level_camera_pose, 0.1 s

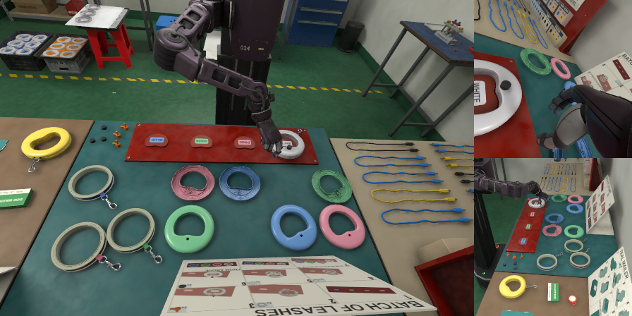R 167 567 518, 0 100 0, 64 0 -77, 42, tips 13 12 105, 20 66 105, 5 67 106, -8 34 55, -18 33 50. Base. Camera 648, 8 77 63, 100 -10 0
R542642379500600500564500423042t500500500i500500500m500500500r500500500l500500500 B500500500

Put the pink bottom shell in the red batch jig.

R529642376500600500569500427042
